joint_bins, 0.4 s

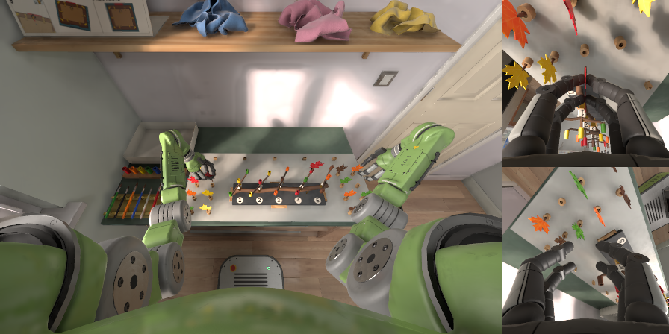R joints 43 16 47 48 135 145 -60, 488 -504 1025, 13 17 -98, -81 59 0, 34, tips 19 -25 146, 18 25 147, -18 25 146, -18 -25 146. L joints 14 9 36 54 149 142 -78, 518 204 928, -11 -42 -90, 97 -26 0, 0, tips 19 6 146, 18 -7 146, -18 -7 146, -18 7 146. Torso joints 817. Base. Head 0 57. Camera 104 -1 1650, 54 0 -84, 0 -100 0

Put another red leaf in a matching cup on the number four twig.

128 128 128 128 128 128 128 68 128 128 128 128 128 128 128 128 128 128 128 128 97 110 157 150 109 160 154 0 128 128 128 128 128 128 128 128 128 128 128 128 128 128 128 128 128 128
